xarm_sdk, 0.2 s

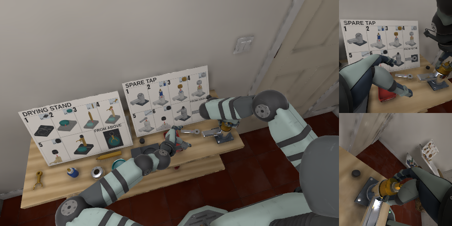R 493 -161 107, 1 1 -100, -25 -97 -1, 46, tips 13 8 105, 20 66 105, 5 67 105, -8 34 55. L 464 68 163, 9 -76 -65, -99 -12 1, 80, tips 13 7 104, 20 -85 105, 5 -86 105, -8 -34 55. Base. Camera 109 218 909, 55 -13 -83, -28 -96 -3
right.set_servo_cartesian([492.7, -160.8, 106.6, -179.5, -0.3, -14.7])
right.set_gripper_position(483)
right.move_thumb(12.7, 8.4, 104.6)
right.move_index(20.1, 66.5, 105.2)
right.move_middle(5.4, 67.2, 105.4)
right.move_ring(-8.0, 33.7, 55.0)
left.set_servo_cartesian([464.1, 68.2, 163.5, 179.1, -49.7, -82.2])
left.set_gripper_position(847)
left.move_thumb(12.5, 7.2, 104.0)
left.move_index(20.1, -85.5, 105.3)
left.move_middle(4.9, -85.9, 104.9)
left.move_ring(-8.3, -33.8, 55.2)
base.move(0.0, 0.0, 0.0)

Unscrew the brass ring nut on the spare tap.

right.set_servo_cartesian([493.4, -160.4, 106.0, -179.6, -0.3, -10.9])
right.set_gripper_position(306)
right.move_thumb(13.7, 32.4, 100.6)
right.move_index(19.1, 56.7, 104.1)
right.move_middle(5.4, 58.3, 103.4)
right.move_ring(-8.0, 33.7, 53.1)
left.set_servo_cartesian([464.1, 68.4, 163.4, 179.0, -49.7, -82.2])
left.move_thumb(12.6, 7.2, 104.1)
left.move_index(20.0, -86.0, 105.3)
left.move_middle(5.6, -86.5, 105.0)
left.move_ring(-8.3, -33.9, 54.9)
base.move(0.1, 0.0, 0.0)
